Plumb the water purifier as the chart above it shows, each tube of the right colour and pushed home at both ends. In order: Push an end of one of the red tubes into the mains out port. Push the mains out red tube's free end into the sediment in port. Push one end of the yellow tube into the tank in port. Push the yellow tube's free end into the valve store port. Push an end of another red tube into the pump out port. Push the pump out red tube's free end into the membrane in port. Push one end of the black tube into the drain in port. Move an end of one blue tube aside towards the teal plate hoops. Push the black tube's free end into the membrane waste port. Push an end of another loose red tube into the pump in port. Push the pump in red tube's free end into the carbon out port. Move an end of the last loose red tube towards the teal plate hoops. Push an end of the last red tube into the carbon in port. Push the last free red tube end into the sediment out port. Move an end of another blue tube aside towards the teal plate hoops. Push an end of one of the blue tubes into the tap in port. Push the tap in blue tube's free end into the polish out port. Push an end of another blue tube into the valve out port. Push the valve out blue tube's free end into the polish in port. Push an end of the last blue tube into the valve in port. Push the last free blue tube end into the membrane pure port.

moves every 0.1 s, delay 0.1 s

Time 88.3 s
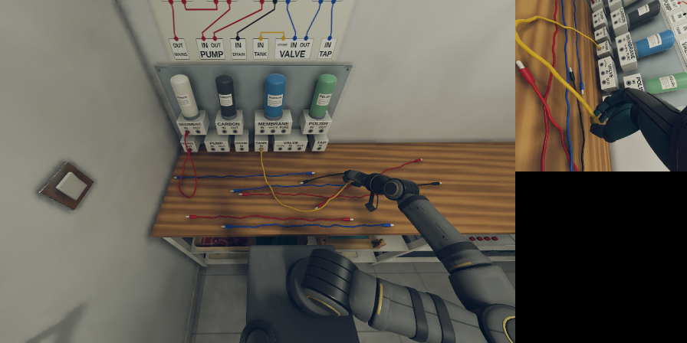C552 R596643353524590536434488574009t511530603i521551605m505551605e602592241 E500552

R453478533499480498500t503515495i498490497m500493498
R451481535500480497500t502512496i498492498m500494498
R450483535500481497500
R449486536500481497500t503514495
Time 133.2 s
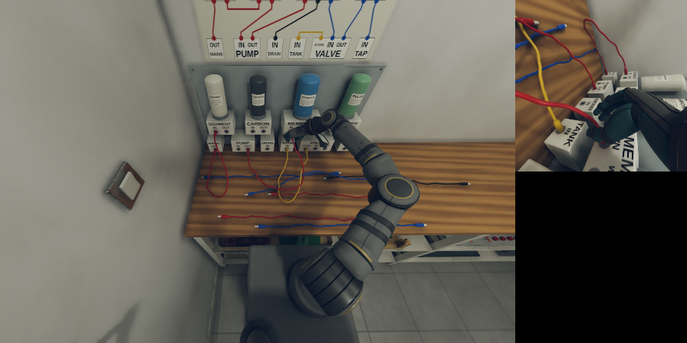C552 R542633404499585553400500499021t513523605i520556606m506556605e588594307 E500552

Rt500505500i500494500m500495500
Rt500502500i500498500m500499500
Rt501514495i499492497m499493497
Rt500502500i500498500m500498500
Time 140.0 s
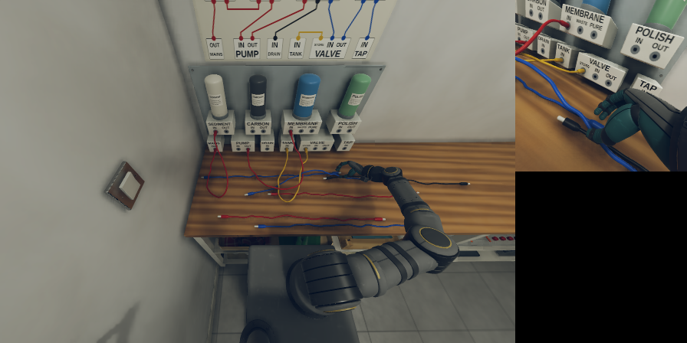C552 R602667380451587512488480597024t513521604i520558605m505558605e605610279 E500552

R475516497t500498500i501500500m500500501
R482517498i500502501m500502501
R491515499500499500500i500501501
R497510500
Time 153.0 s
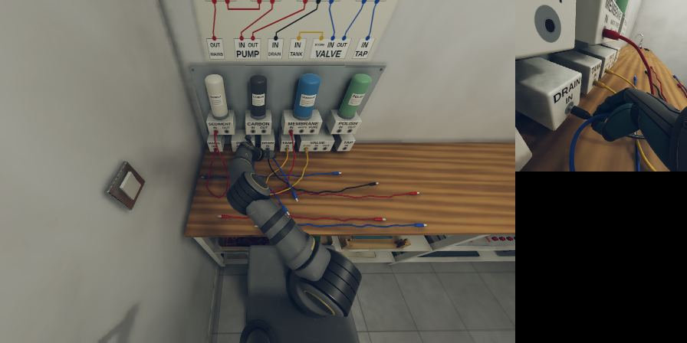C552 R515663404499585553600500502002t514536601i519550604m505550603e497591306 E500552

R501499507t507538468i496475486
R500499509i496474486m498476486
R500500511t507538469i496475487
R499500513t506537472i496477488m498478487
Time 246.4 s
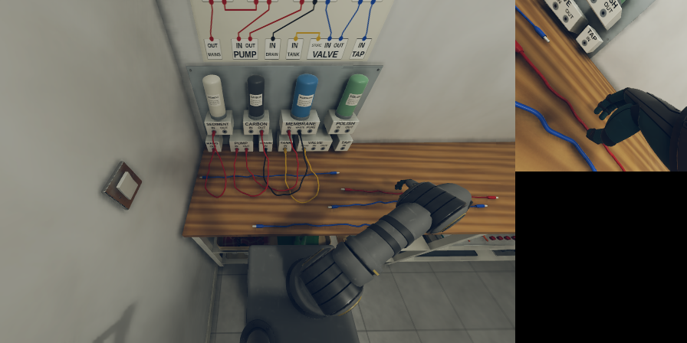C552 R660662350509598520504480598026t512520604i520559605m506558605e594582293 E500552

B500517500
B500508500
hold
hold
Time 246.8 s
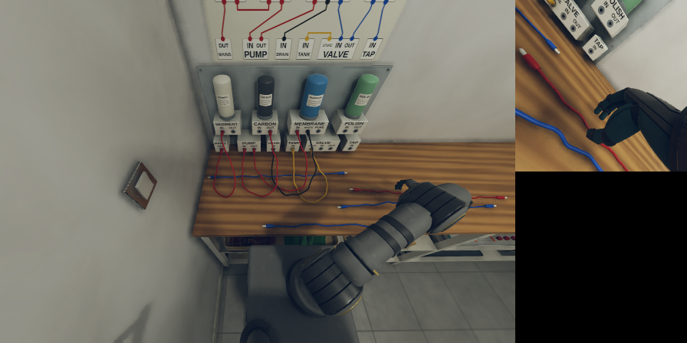C552 R660662350509598520505480598026t512520604i520559605m506558605e594582293 E500552

hold
hold
R495499502500500503500
R490498504500499507500
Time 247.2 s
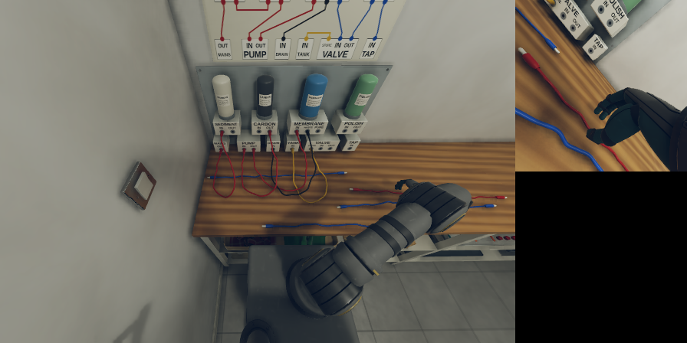C552 R660662350509598520505480598026t512520604i520559605m506558605e594583293 E500552

R483497507501498511500
R478497510501498514500
R474497512501497516500
R472498512501497518500
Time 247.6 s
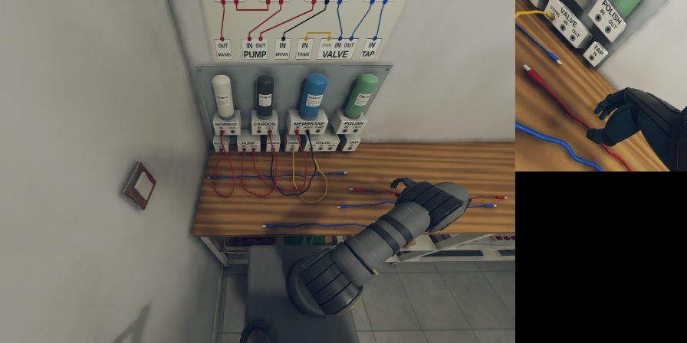C552 R654661353496598520505480598026t512520604i520559605m506558605e593583294 E500552

R471499512501497519500
R471502513501497519500
R471507513501497518500
R473512512501498516500
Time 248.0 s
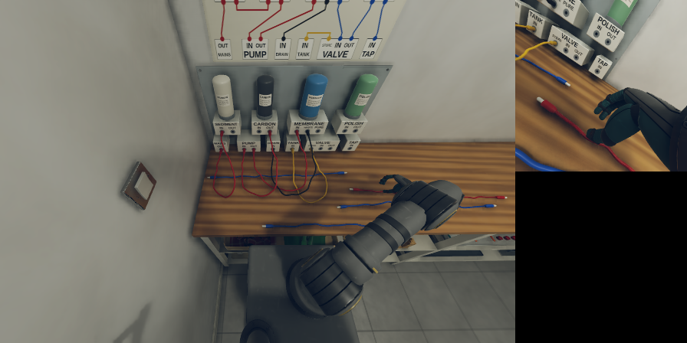C552 R643661357473594521506480598026t512520604i520559605m506558605e593585295 E500552

R477513509501498513500
R483512507501499509500
R490507504
hold
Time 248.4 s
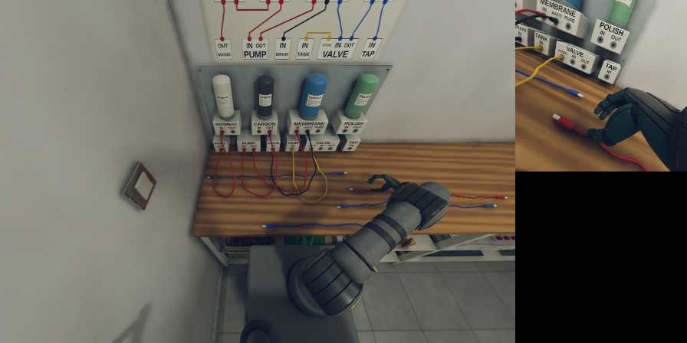C552 R633665361456587521507480598026t512520604i520559605m506558605e594590297 E500552

hold
hold
R491505500t501502500i500498500m500498500
R482510500t501504500i499499500
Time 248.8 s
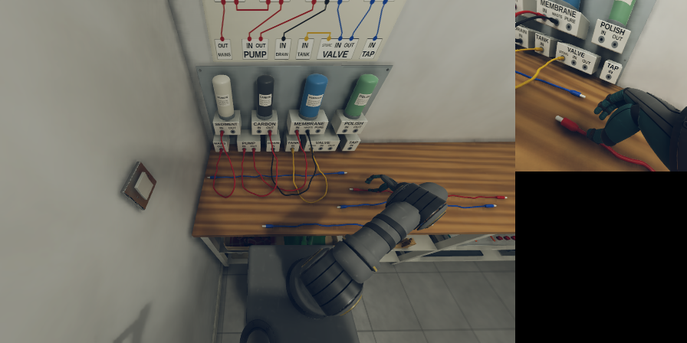C552 R632666361455587521508480598026t512520604i520559605m506558605e594590297 E500552

R475514501t501510498i499496500m500496499
R476516501500500500500t500502500i499500500m500499500
R483516501t500498500i500499500
R491515500
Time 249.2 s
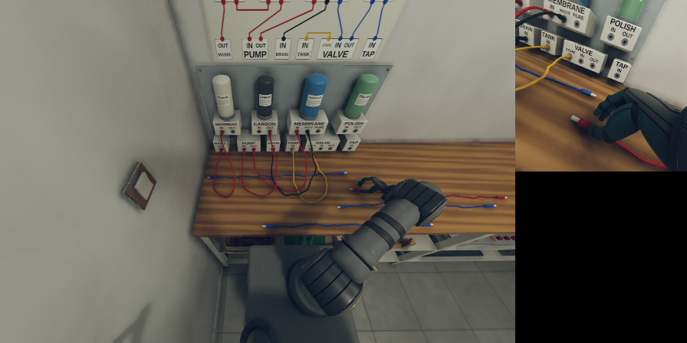C552 R624672361455587521508480598018t513526604i519557605m506556605e592588298 E500552

R497509500
Rm500501500
Rt499498501
Rt499497501
Rt498497501
Rt499499501i500498500m500498500
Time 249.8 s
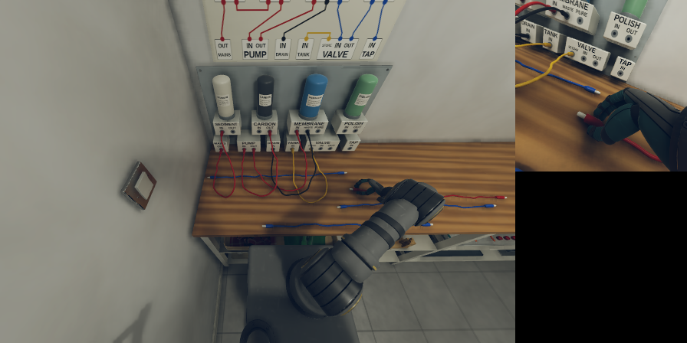C552 R623674361455587521508480598020t514524604i520556605m506557605e592588299 E500552

Rt499502501i500496500m500495500
hold
R499503501t499503500i500496500m500495500
Rt499504500i500496500m500495500
Rt499502500i500496500m499500500
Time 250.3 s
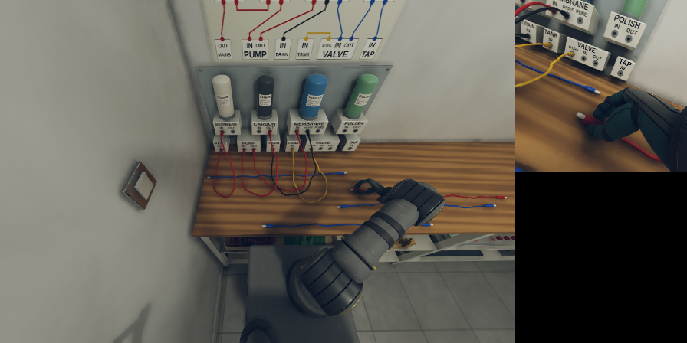C552 R623674361455587521508480598014t514526605i520553605m506552605e592588299 E500552

Rt498499500i500496500m500501500
Rt499504499i500499500m500497499
Rt499512496i499496498m500492497
Rt501520492i498492496m499489495
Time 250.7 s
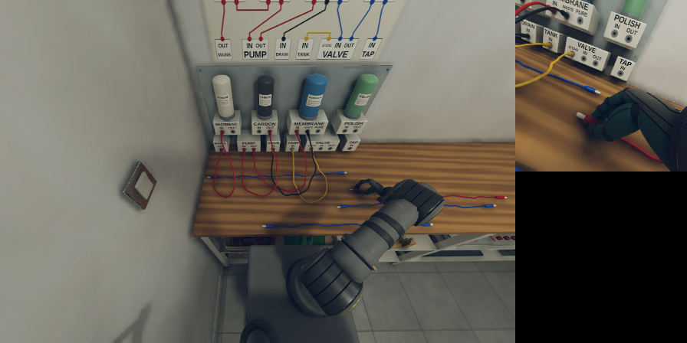C552 R623674361455587521508480598012t514527605i520550606m505552606e592589299 E500552

Rt501521491i498490496m499489495
Rt501520492
hold
hold
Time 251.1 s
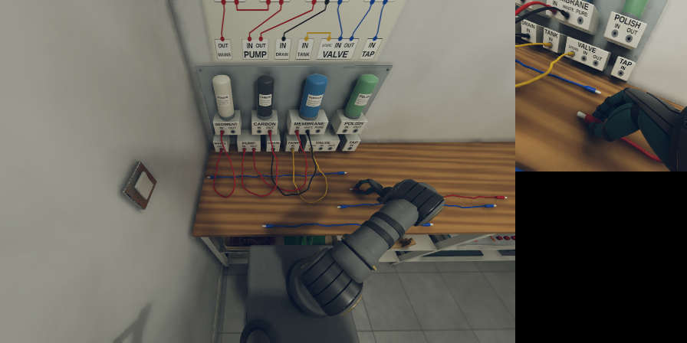C552 R623674361455587521508480598008t515529604i520550605m505551605e592589299 E500552

R497491502500501501500t500519492
R493479503501502501500e494480495
R483464506503507502500t500516494i499493497m500491496e488464491
R473456508505512504500t500513496i499494498m500492497
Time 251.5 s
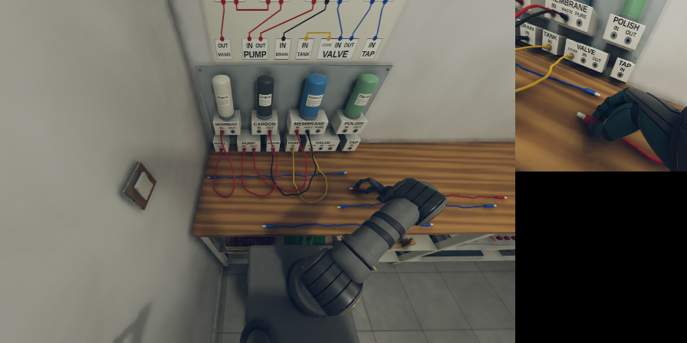C552 R621671362454586522509480597008t514529604i519549605m505551605e591586298 E500552

R466452511507515506500
R463451512508517506500
R462450513509517506500t500516494i499493498m499491496
R460450513509517506500t501518492i499492497m499490495
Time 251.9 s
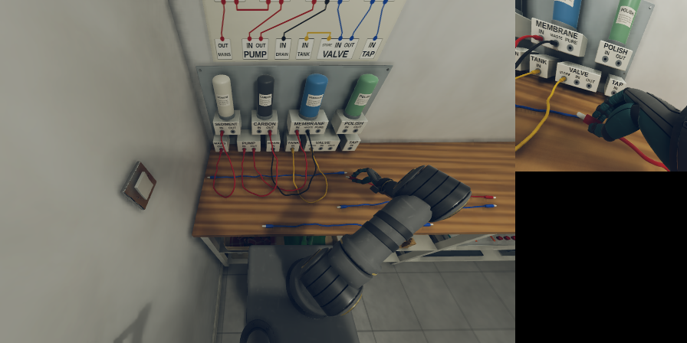C552 R610654366455581537528473592009t514528604i519549605m506551606e583568293 E500552

R460451513509517507500t501520492i499491497m499489495
R460452513508518507500
R459454514508518507500
R455458515507518507500
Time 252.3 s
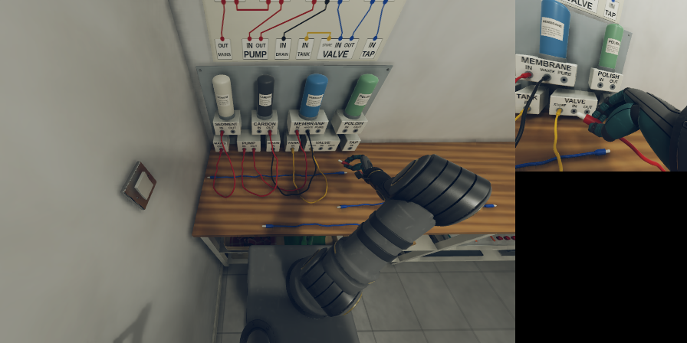C552 R596635371460572556550466580008t514529604i520549605m506551605e568554285 E500552

R451465518506517508500
R447473521504517509500
R444483523502516509500
R442490524501515510500
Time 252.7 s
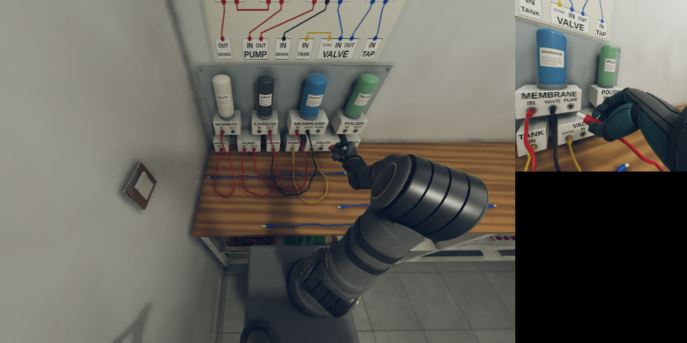C552 R578621378467564570570466563008t514529604i520549605m506551605e553546278 E500552

R440495522500514510500
R438497518499514511500
R437498514499515511500
R437499511499515511500
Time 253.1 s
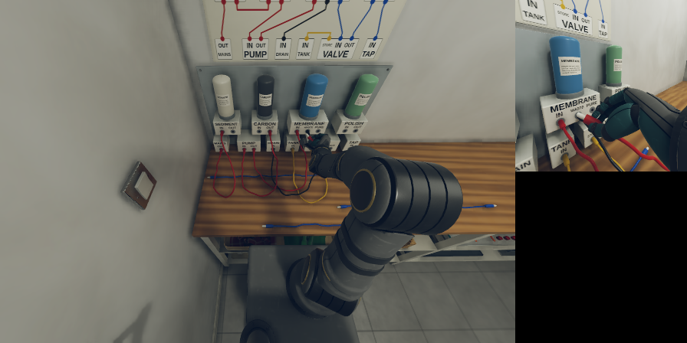C552 R555618386473560576584475549008t514529604i520549605m506551605e546546279 E500552

R437499508499515510500
R436499506498515510500
R436498505498515511500t501517493i498494497m499490495
R436498504498515511500t501515495i499495498m499491496
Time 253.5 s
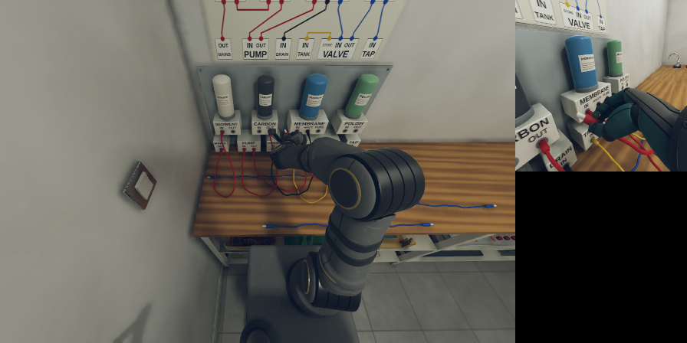C552 R531617389480557579594488532008t514529604i520549605m506551606e541548285 E500552

R436499504498515511500t501514495m499492496
R439500504497514511500i499494498m499491496
R455505505491511510500t501517493i499493497m499490495e485521530
R474509507485507508500t502519493i498492497m499489495
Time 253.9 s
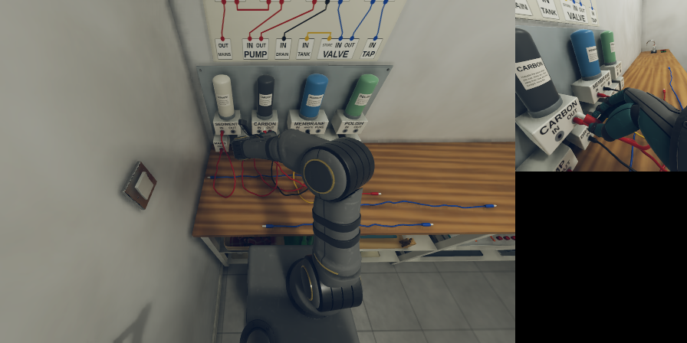C552 R508617391487557581599502514009t514529604i520549605m506551606e533554296 E500552

R493513510481503506500t502520492m499489494
R504515512479501505500
R510517515480500505500t501516494i499493498m499490496
R511518518482499504500t501513495i499494498m499492496
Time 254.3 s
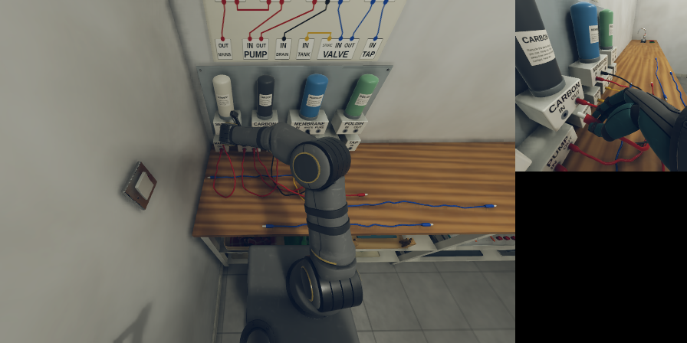C552 R501622393487573567599512505008t515529604i519549605m506550605e532560305 E500552

R508518522488499503500
R505516524493499501500
R502514524
R501511521
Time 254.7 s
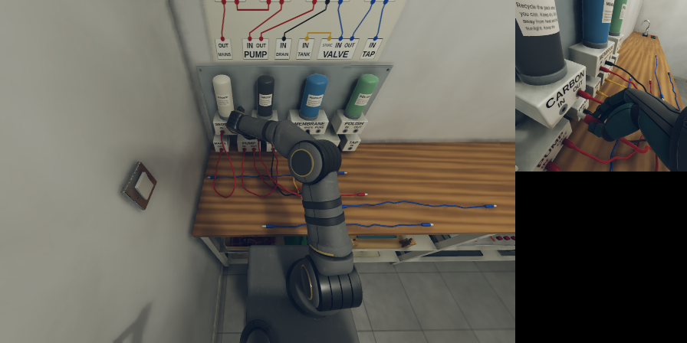C552 R504629400484584553598517503009t515529604i519549605m505550605e532568313 E500552

R501507513
R501503506
R501500501
hold
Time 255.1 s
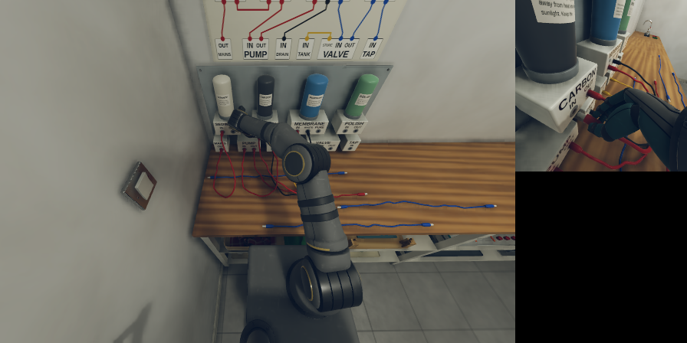C552 R504632406484584552599517504009t515529604i519549605m505550605e530574316 E500552

Rt500514495m500493497
hold
hold
hold
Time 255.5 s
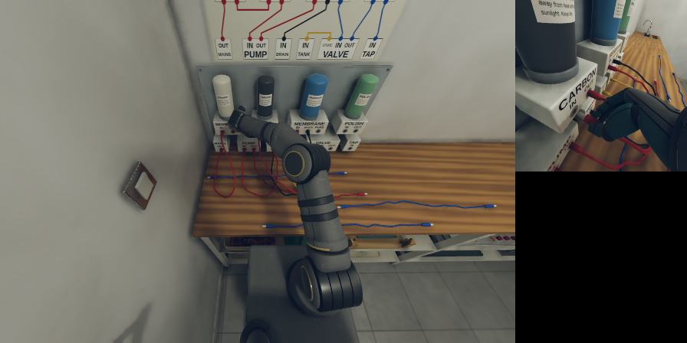C552 R504632406484584552599517504009t515529604i519549605m505550605e531574316 E500552

R501499499
hold
hold
hold
R502499503497500501500
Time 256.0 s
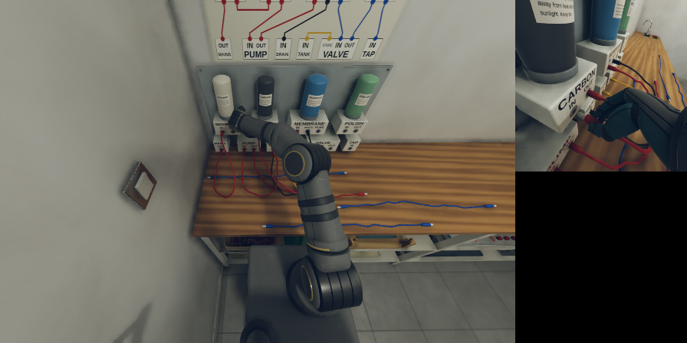C552 R504632406484584552599517504009t515529604i519549605m505550605e531574316 E500552

R503499506495499501500
R502500507
R501500507t499513495
R500499506
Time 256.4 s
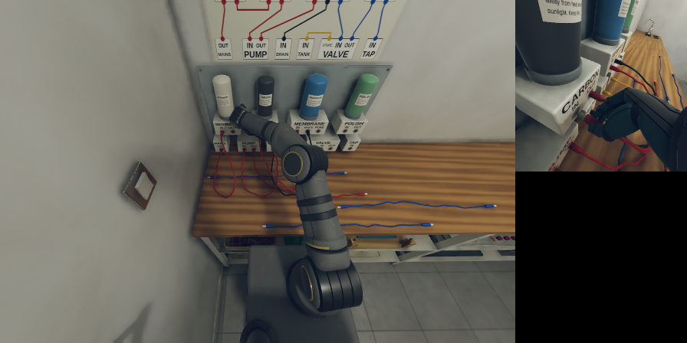C552 R504632408483586548598518504009t515529604i519549605m505550605e530576317 E500552

R501499505
hold
hold
hold
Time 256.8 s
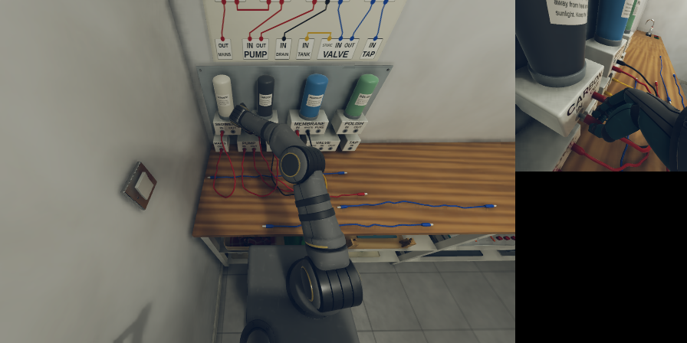C552 R504632409483586548598518504009t514528604i519549605m505550605e529578318 E500552

R501499503t501517494i499493498m499490495
R501500505t501518493
R500500506t502519493i499492497m500489495
R500501506t502522491i499491496m500488494
R500501506t503524489i499490495m500487493
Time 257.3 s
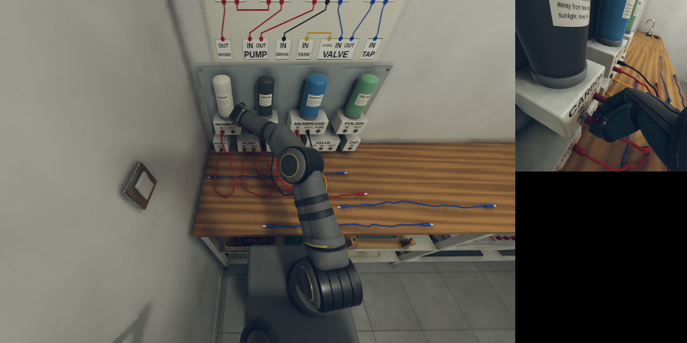C552 R504632410483586548598518504008t513529604i519549605m505550605e529579319 E500552

R500501507500500500500t504525489i499490496m499486493
hold
hold
hold
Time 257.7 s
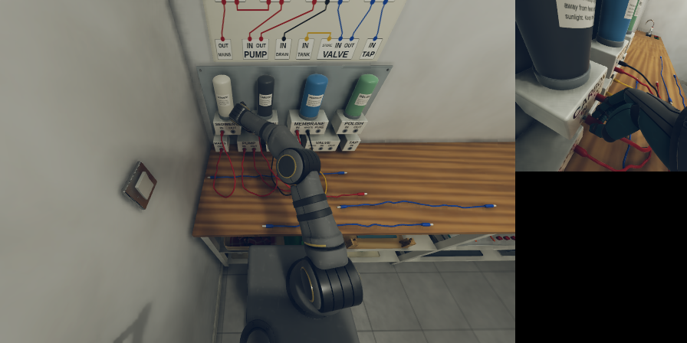C552 R504632412483586548598518504008t512529604i520548604m504550605e528581320 E500552

R500501501t503519492i498493497m500489494
R500500499t501507498i499497499m500496498
R500501495501500500500t500499500i500501500m500501500
R500502490501501500500t500499500m500501500
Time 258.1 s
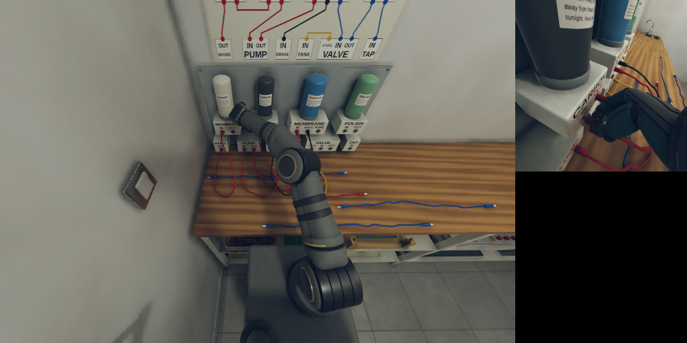C552 R504632411483586548598517504008t513529604i520549604m504551605e528581320 E500552

R500503486502502500500t499498500i500502500m500502500
R501503485502502500500t499498500i500502500m500502500
R501503486502501500500t499497500i500503500m500503500
R502502488502501500500t500497500
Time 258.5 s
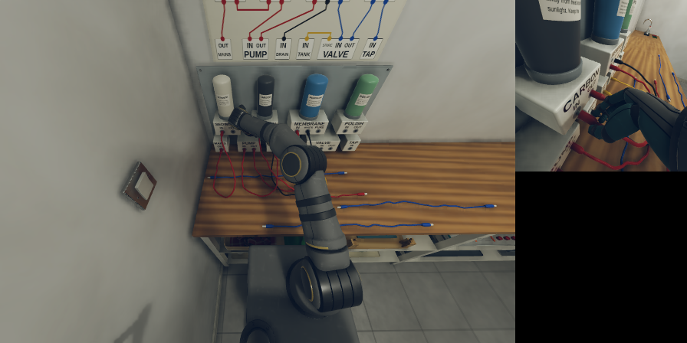C552 R504633407484585551598517502014t513526604i520552605m504553605e530576317 E500552

R501501492
Rm500501500
Rt500499500i500501500m501501500
R501500500
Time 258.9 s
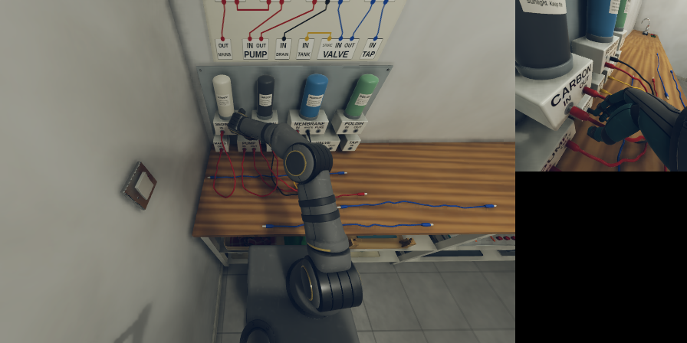C552 R504634404484584553599517502019t512523604i520554605m505556605e531573316 E500552

Ri500502501
Rt500502501i500499501m501497500
Rt500504501i499496501m500495500
Rt500505500i499494500m500495500
Rt500506500i500493500m500494500
Rt501507498i500496499m500497499
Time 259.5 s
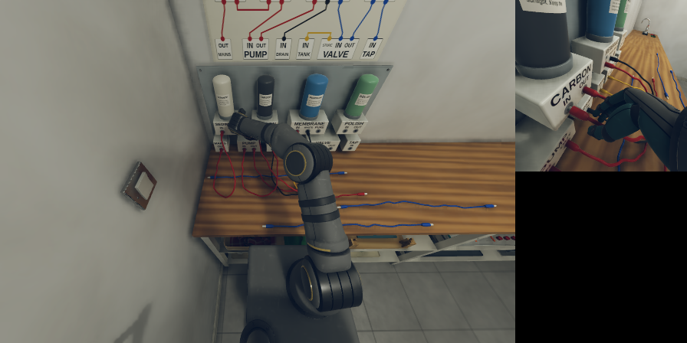C552 R504634404484584552599517502014t512526605i520552606m505552606e531573316 E500552

Rt503523491i498488496m499489495
Rt500503499i500497499m500498499
R501499503t502515494i498490497m500493497
R500498506t504526487i497485494m500488494
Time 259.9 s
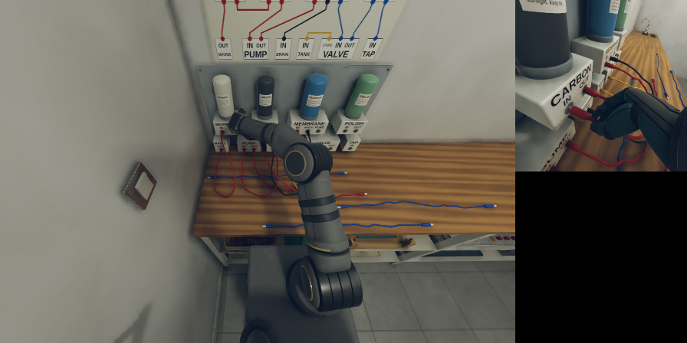C552 R504634404484584552599517502002t513532604i520548605m505547604e531573316 E500552

R500499509t504528485i497484493m499487493
R500500511t503525488i497486494m498489495
R500500513t502522490i496488495m497491496
R498500515t501517493i496492497m498494497
